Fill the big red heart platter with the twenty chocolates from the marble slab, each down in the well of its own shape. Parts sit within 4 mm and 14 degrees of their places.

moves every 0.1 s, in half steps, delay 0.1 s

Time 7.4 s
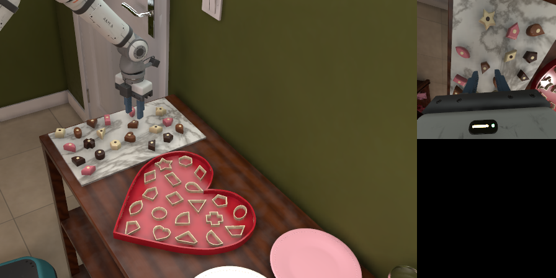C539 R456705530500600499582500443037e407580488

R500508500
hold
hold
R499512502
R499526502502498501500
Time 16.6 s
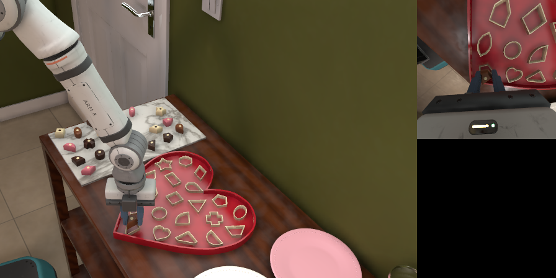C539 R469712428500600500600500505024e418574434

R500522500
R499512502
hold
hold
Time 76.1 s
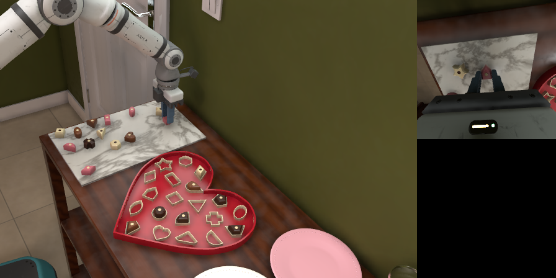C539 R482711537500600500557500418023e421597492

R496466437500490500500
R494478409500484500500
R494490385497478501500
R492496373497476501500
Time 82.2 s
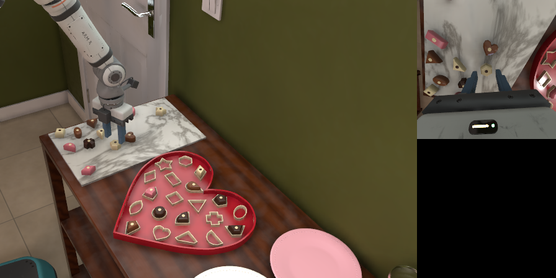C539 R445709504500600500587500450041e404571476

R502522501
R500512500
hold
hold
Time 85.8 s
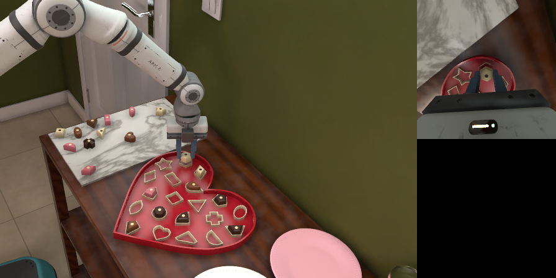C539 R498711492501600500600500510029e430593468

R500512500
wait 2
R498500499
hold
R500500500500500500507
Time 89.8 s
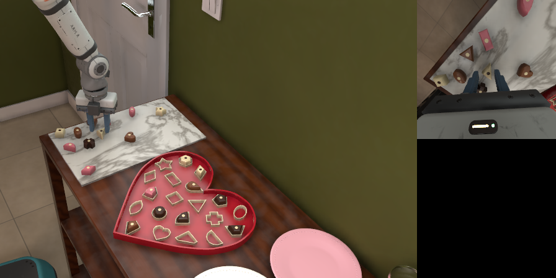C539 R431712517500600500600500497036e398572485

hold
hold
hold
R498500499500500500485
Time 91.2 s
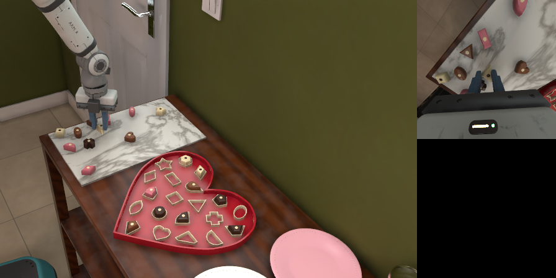C539 R432709516500600500600500496023e397570483

R556478427500536500500
R569490408500546500500
R575498400500550500500
R578500397500554500500
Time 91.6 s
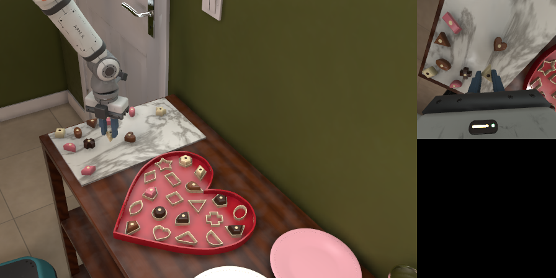C539 R443704501500600500595500468023e399567474

R578500397500554500500
R579500396498554499500
R579500396498552499500
R581500396498552499500
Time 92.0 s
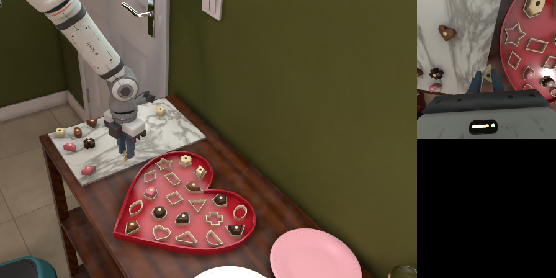C539 R459704480499600501577501436023e407569463

R579500396498552499500
R579500396498554499500
R578500397498554499500
R578500397500554500500
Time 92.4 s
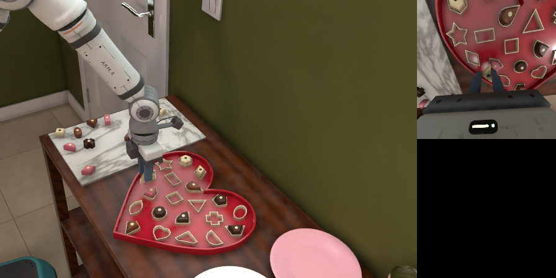C539 R475704460500600500548501413023e415573452

R578500397500552500500
R579500396499552497500
R576502397498552499500
R570510405498550499500
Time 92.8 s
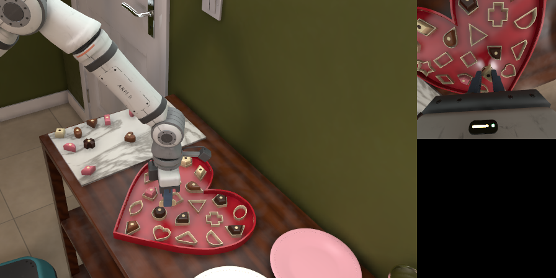C539 R491704439500600500514500401023e423579441

R563520417500544500500
R545526441499530497500
R528522462498518499500
R514512484498508499500
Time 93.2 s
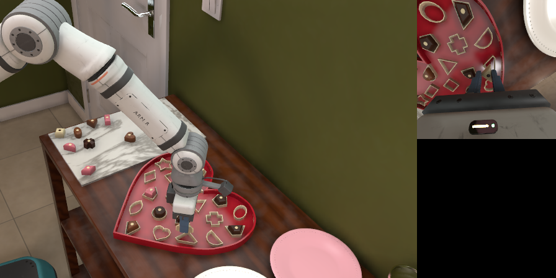C539 R502708424500600500487500401023e431588432

hold
R500500500
hold
hold
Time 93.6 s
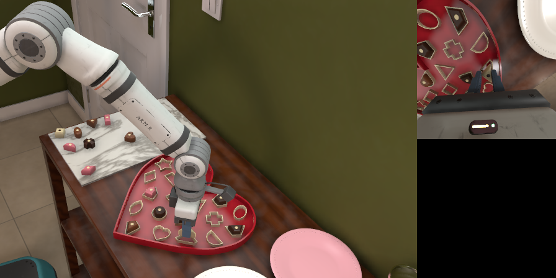C539 R503709423500600500485500401023e432590431

hold
R500510500
R500522500
R500528500
R500522500
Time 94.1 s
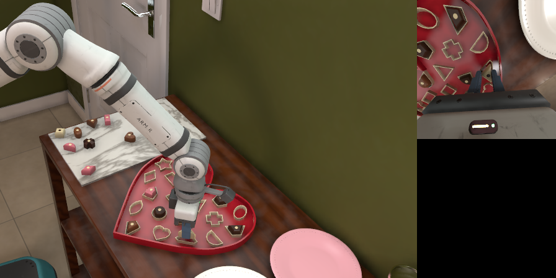C539 R503711423500600500485500401023e433591431

R497514501
hold
R500500500
hold
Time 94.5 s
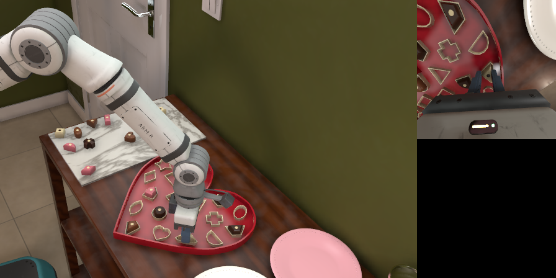C539 R503714423500600500485500401023e434593431

hold
R500500500500500500508
hold
hold
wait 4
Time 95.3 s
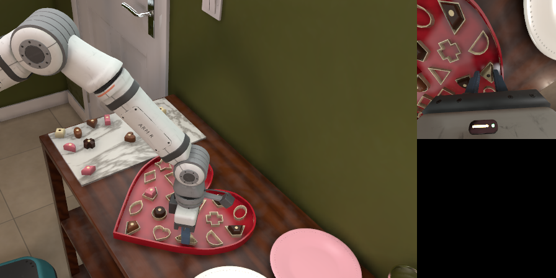C539 R503714423500600500485500401031e434593431

hold
R500482500
R497464501
R487454509501502498500
R471458524
R446468546
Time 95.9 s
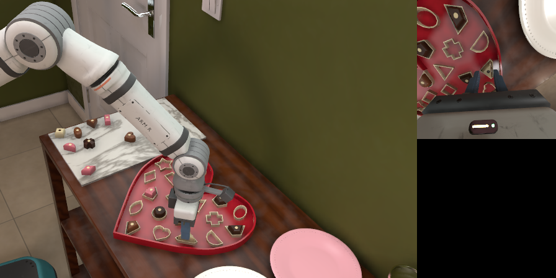C539 R502709423500600500484500401031e432589432

R423478566499502502500
R405490582499504502500
R396496591502504501500
R391500593
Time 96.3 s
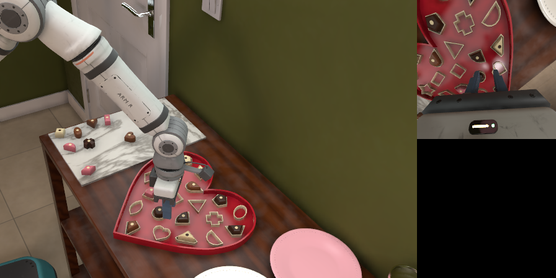C539 R488704435500600500483500402031e423579438

R389498592502504501500
R389500592
R390500595500504500500
R390500595502504501500
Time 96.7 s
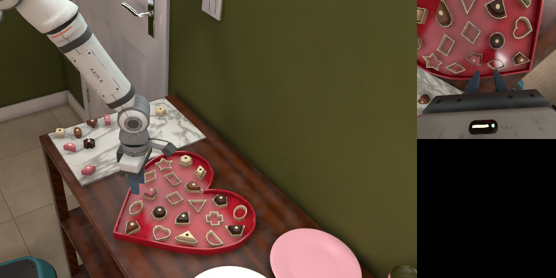C539 R466704454500600500480500402031e412570448

R390500595502504501500
R390500595
R390500595502502501500
R390500595501504503500
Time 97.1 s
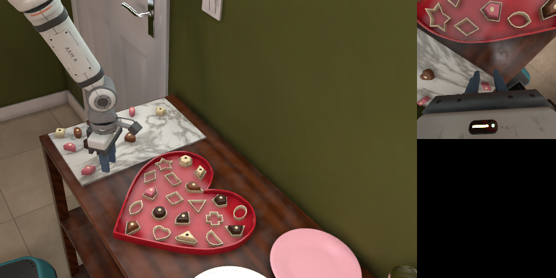C539 R444704472501600500478500402031e401564458

R393500594
R400508588502504501500
R411518578
R435522556
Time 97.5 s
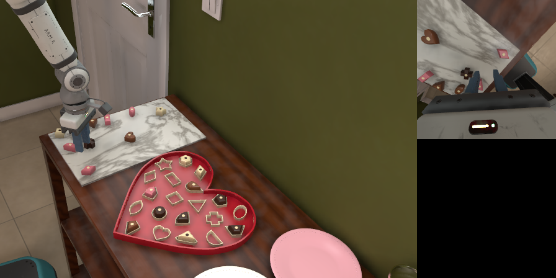C539 R423704490501600500476500403031e390561468

R458520538
R483512518
R494506508
hold
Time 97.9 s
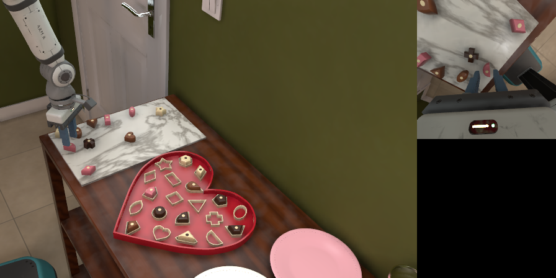C539 R413708498501600500475500403031e388563475

hold
hold
R500512500
R500524500
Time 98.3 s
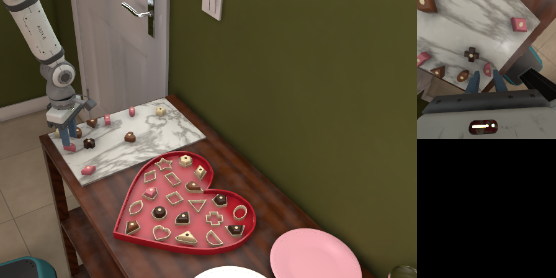C539 R413708499500600500475500403031e388563475

R500530500
R500524500
R500514500
R500506500
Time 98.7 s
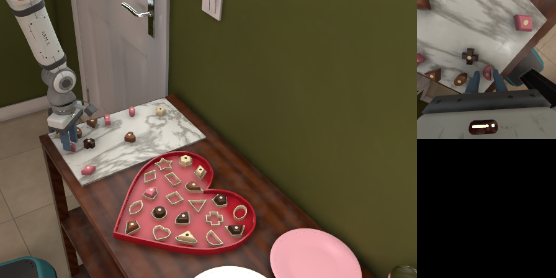C539 R413713499500600500475500403031e392566479

hold
hold
hold
R500500500500500500485
hold
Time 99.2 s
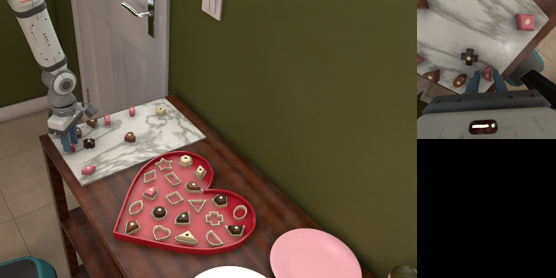C539 R413714499500600500475500403031e393566479

hold
hold
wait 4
R500482500
R501464498
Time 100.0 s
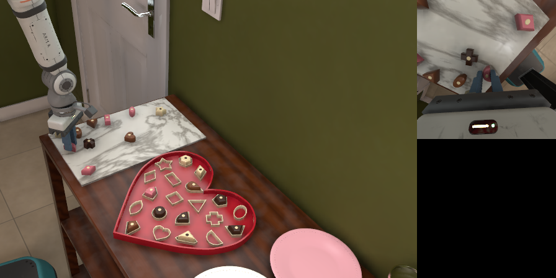C539 R413714499500600500475500403018e393567479

R512454488500492500500
R528458478500480500500
R559468459500464500500
R582478441498448499500
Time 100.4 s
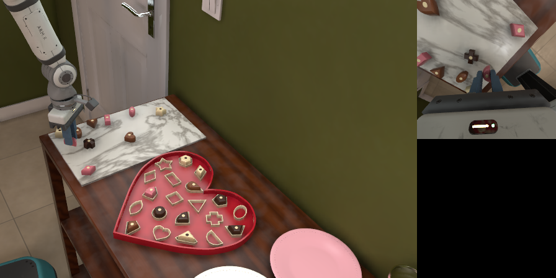C539 R416707497500600501481501402018e389562473

R601490425497434501500
R610498419498426499500
R615500414498424499500
R615500412498422499500
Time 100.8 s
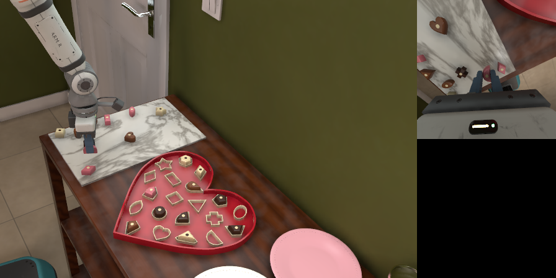C539 R434704484500600501523501403018e396562463

R615500412498422499500
R617502413498422499500
R617500413496424498500
R617500413496424498500
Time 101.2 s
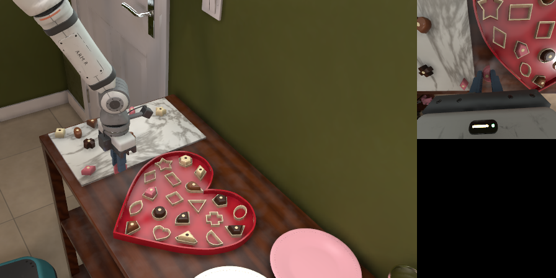C539 R457704467499600501569501428018e407567454

R615500412499424497500
R615502412499422497500
R615502414498422499500
R616500417498422499500
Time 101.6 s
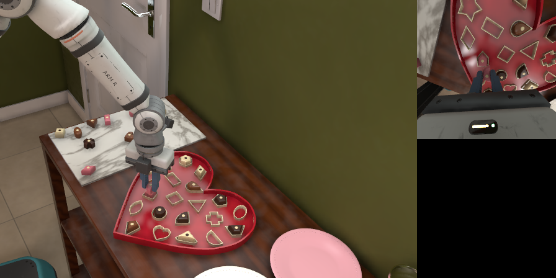C539 R477704452499600501594501466018e419575445

R616500415498424499500
R615502414498426499500
R605512421498430499500
R593522433499438497500
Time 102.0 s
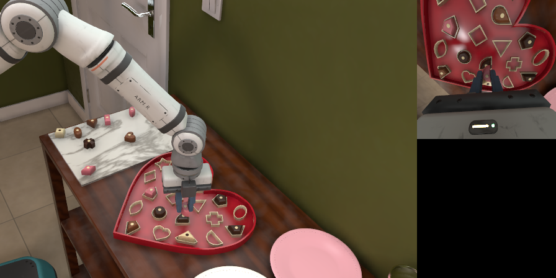C539 R503704433499600500597501525018e431587437

R569526450499454497500
R545522470499470497500
R519514487500486500500
R506506496
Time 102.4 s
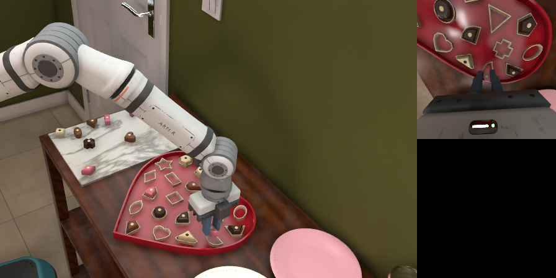C539 R518708422500600500583500556018e439600431

hold
R500498500499500497500
hold
hold
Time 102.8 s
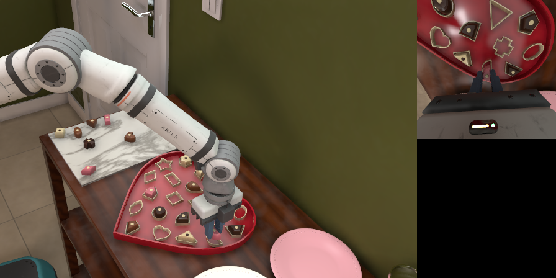C539 R519709421500600500582500558018e440602431

hold
R501512503
R501524503
R501528503
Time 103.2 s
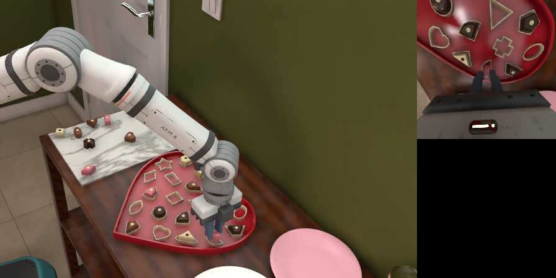C539 R519710422500600500582500558018e440602431

R500522500
R498512499
R498506499
R500500500
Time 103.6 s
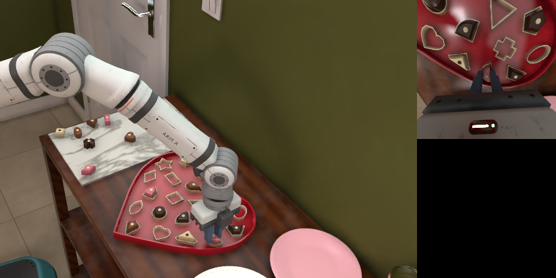C539 R519714422500600500582500558018e441604431

hold
hold
R500500500499500502507
hold
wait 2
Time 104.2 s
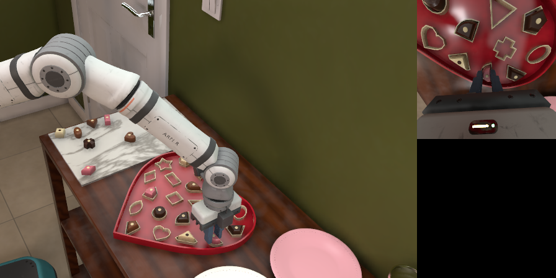C539 R519714422500600500582500558022e441605431

hold
hold
R500482500500500500521
R497464501
